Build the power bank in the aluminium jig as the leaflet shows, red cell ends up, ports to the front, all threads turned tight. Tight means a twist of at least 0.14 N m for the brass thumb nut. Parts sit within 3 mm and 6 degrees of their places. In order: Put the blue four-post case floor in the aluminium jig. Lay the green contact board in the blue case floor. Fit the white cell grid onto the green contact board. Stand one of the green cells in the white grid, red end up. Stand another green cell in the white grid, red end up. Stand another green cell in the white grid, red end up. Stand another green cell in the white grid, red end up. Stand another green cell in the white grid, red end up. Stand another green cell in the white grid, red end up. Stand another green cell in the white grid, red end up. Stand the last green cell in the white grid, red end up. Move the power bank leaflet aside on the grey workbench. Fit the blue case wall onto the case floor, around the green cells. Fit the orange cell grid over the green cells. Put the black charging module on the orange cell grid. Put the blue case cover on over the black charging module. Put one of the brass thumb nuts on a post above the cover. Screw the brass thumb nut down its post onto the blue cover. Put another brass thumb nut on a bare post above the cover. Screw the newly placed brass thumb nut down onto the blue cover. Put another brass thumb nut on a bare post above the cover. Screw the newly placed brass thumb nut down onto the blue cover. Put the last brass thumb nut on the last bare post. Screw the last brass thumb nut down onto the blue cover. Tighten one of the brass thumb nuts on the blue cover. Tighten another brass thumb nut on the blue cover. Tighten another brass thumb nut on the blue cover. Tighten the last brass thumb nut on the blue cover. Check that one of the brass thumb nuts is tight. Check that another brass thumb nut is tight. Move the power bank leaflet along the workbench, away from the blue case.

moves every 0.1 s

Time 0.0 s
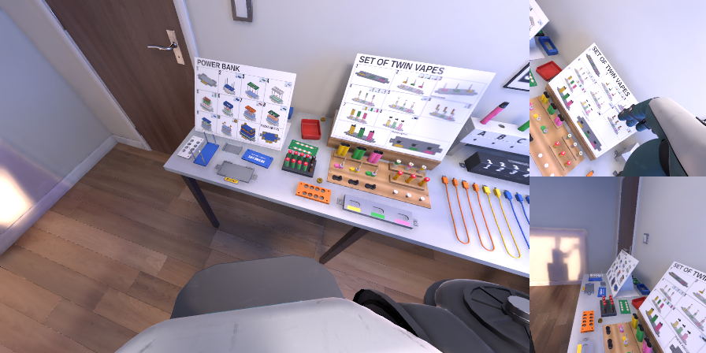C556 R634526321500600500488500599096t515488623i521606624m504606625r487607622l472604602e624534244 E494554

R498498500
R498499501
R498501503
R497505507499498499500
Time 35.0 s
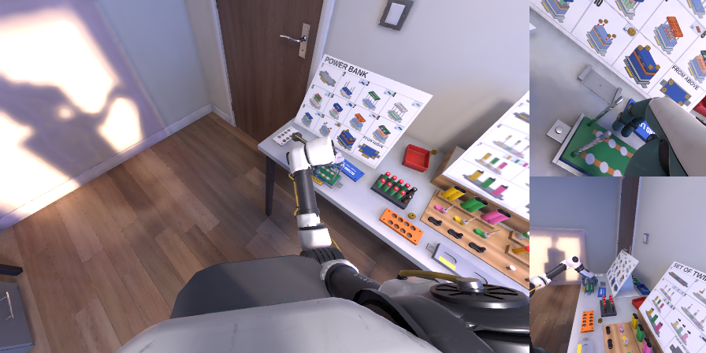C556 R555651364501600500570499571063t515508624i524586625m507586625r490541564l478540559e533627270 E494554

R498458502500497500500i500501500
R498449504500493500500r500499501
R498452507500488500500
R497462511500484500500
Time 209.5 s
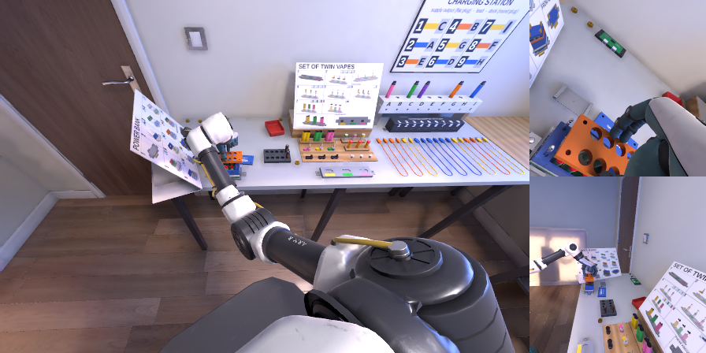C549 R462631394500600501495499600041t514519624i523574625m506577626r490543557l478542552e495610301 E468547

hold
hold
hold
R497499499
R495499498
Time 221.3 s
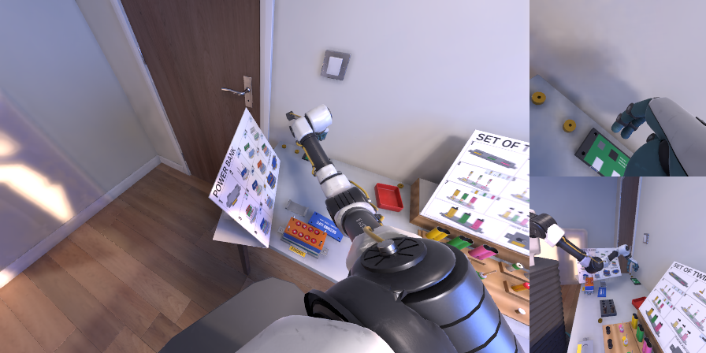C549 R553637418500600499540501592058t515511624i524583625m506583625r490540566l479539560e555606317 E468547

R533523510501508499500
R521528505501505500500
R509524502
R502514500
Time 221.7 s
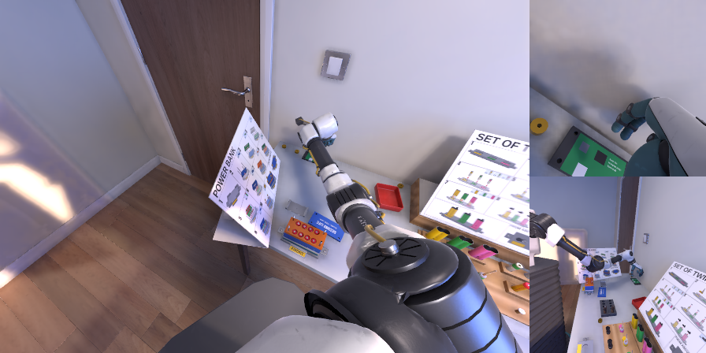C549 R562647421500600500547500588056t515511624i524583625m506581625r490540566l479539560e555605318 E468547

Rm500503500
Rm500504500
R500500500499500500500
Rm500505500
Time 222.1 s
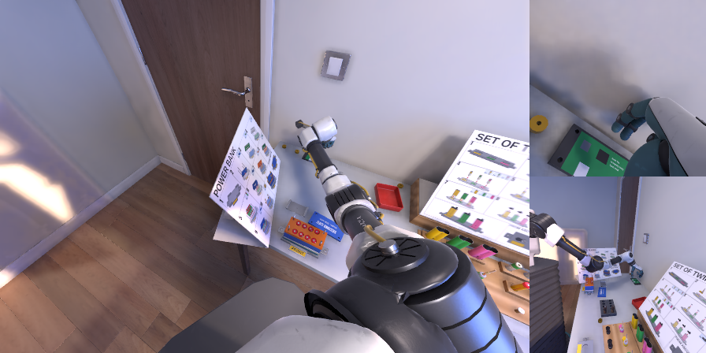C549 R563649422500600501547499588056t515510624i524583625m507581625r490540566l479539560e554606318 E468547

hold
Rm499506500
hold
Rm499507499
R500504500
R501513499
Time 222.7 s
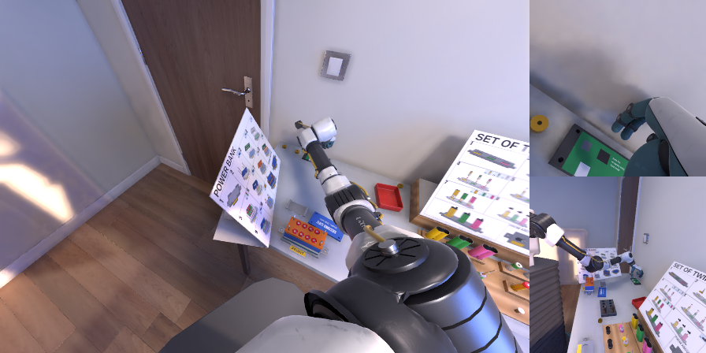C549 R563650422501600502547498588057t515510624i524583625m506582625r490540566l479539560e554606319 E468547

R501519499m500507500
R501519500498500501500
R500512501t500506500i500495500m500497500
Rm500495500
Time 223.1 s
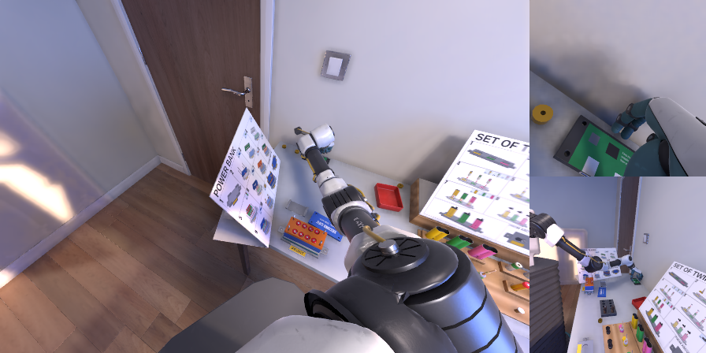C549 R563656421501600501548498588053t515513624i524581625m506581625r490540566l479539560e552607318 E468547

Ri500495500m500495500
Rt500504500i500495500m500495500
Ri500495500m500501500
Rt500504500i500495500
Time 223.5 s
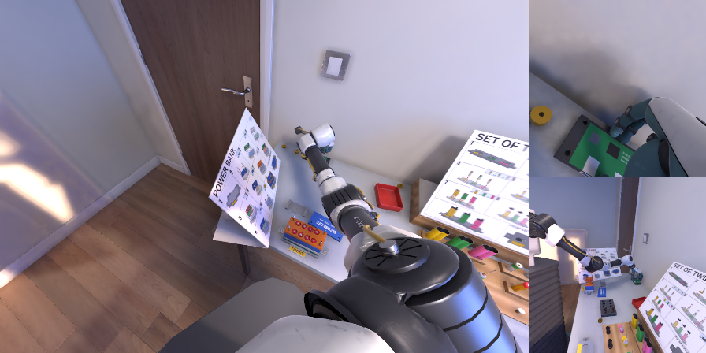C549 R563656421500600501548499588045t515516624i524575625m506576625r490540566l479539560e552606318 E468547

Rt500504500i500495500
Rt500505500i500495500
Ri500498500
Rt500501500i500500499
Rt501507499i500496499m500496499r500500499l500500499
Rt501515497i499492498m500493498r500500497l500500497
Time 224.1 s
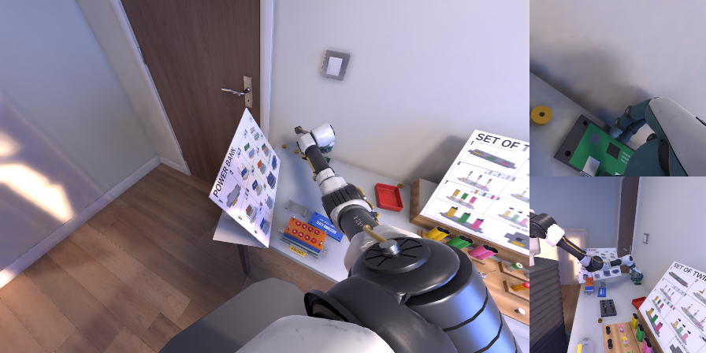C549 R563656421500600500548500588042t515518624i524574625m506576625r490540566l479539559e552606318 E468547

Rt502521495i499488498m500490497
Rr500500497
Ri499489498r500500497l501501498
Rl501501498
Rr500500497l501501498
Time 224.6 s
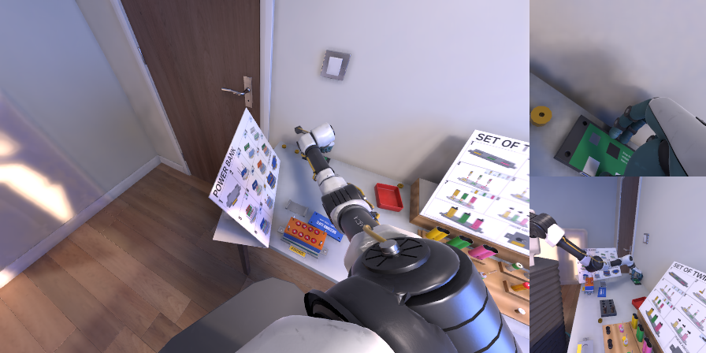C549 R563656421500600500548500588041t515518624i524573625m506576625r491540561l479540555e552606318 E468547

Rr499500497l500500498
hold
R498498498r500501497l500500498
R497484497
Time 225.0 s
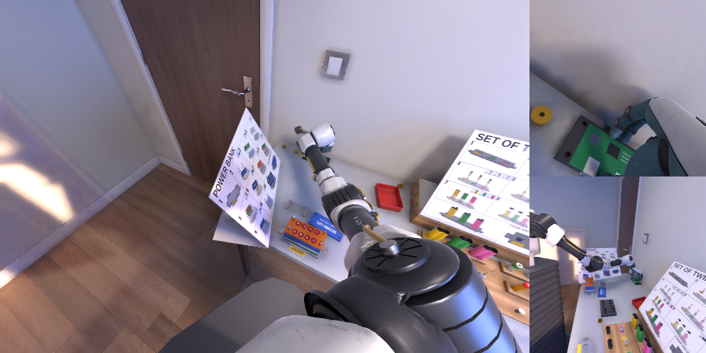C549 R563656421500600500548500588041t514518624i524573625m506576625r490541558l479540553e552606318 E468547

R495468495
R489455489r499501499l500501499
R480454480500500500500
R469464470
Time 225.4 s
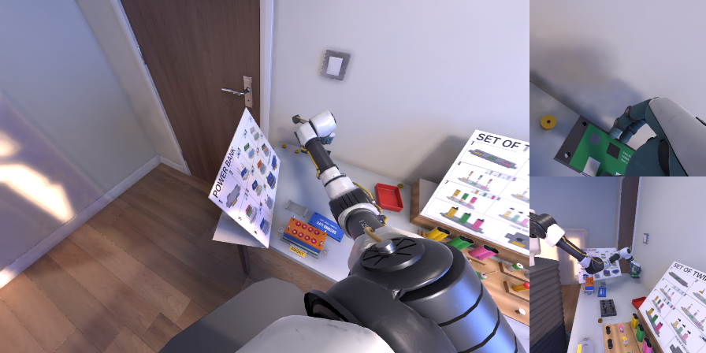C549 R558642417500600500547500588041t514519624i524573625m506576625r490542557l478541552e557607315 E468547

R462478464r500501499l500501499
R458490460
R459496461
R464499466
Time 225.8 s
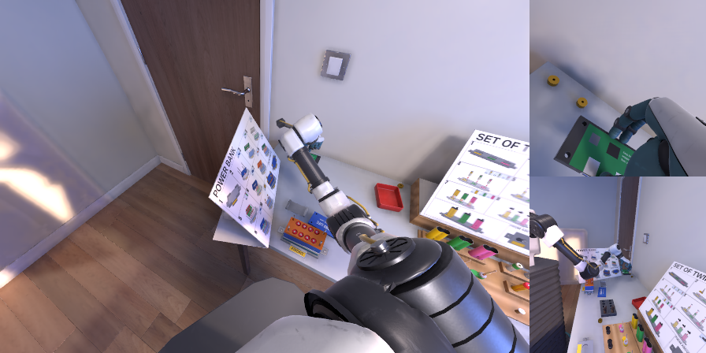C549 R541636401500600501547499588041t514519624i524573625m506576625r490543556l478542551e556615308 E468547

R472499473
R484498484
R494498494500500500500
hold
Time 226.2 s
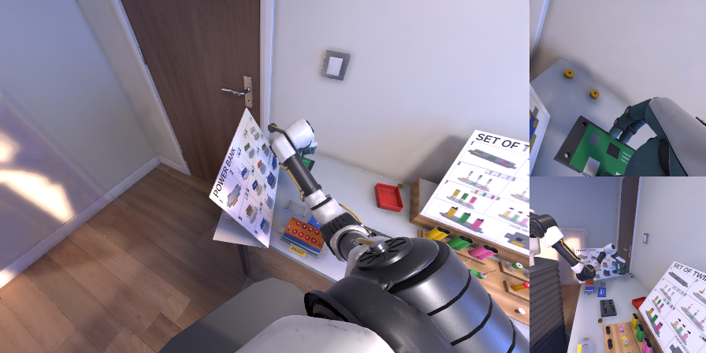C549 R536636396500600501547499588041t514519624i524573625m506576625r490543556l478542551e552619304 E468547

hold
hold
R499498498 B497500500
B487501500
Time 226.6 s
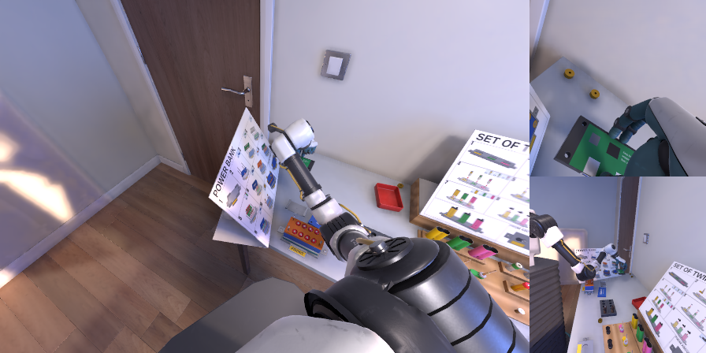C549 R536636395500600500547500588041t514519624i524573625m506576625r490543556l478542551e552619304 E468547

B473502500
B460504500
B449505499
B442505499
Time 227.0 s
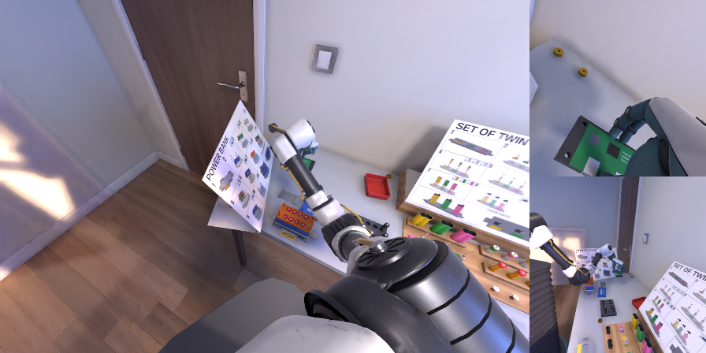C549 R536636394500600501547499588041t514519624i524573625m506576625r490543556l478542551e551619305 E468547

B438505500
B437506500
B440506500
B447505499
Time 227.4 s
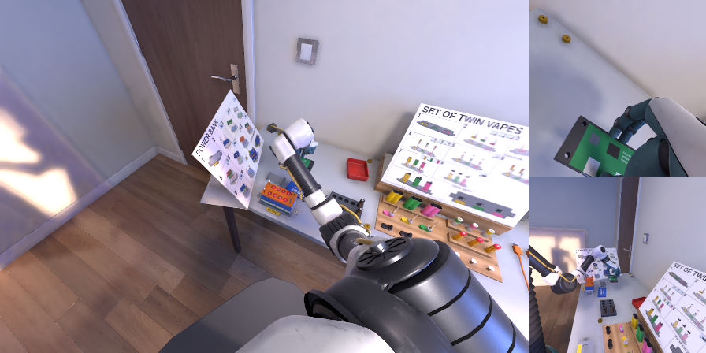C549 R535636396500600501547499588041t514519624i524573625m506576625r490543556l478542551e550619307 E468547

B457503499
B469502500
B483502500
hold
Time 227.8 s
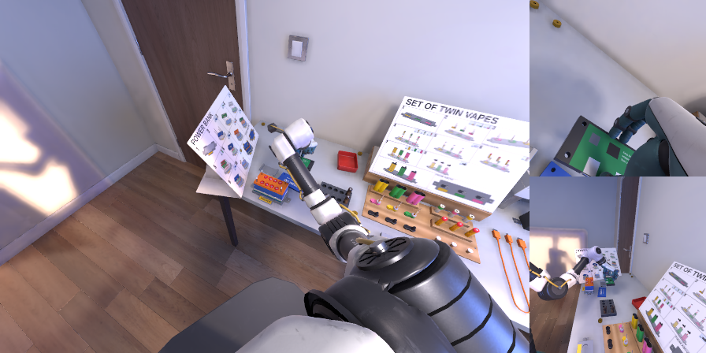C549 R535636397500600501547499588041t514519624i524573625m506576625r490543556l478542551e550619306 E468547

hold
hold
hold
hold
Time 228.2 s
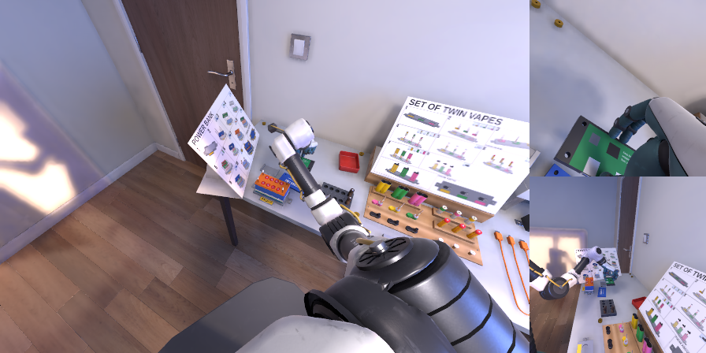C549 R536636395500600500547500588041t514519624i524573625m506576625r490543556l478542551e552619303 E468547

hold
hold
hold
hold
